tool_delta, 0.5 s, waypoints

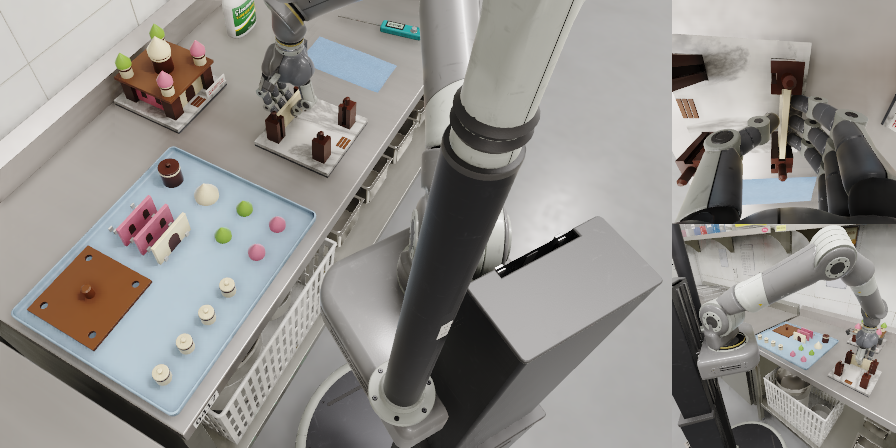R -100 962 993, -7 100 4, -87 -8 49, 11, tips 0 -18 176, 30 16 178, 0 16 178, -30 15 178. Base. Camera 1031, 1 83 56, 100 -1 0

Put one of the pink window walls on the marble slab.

R509505464500500500508t500496500i500504500m500504500r500504500 B500500500
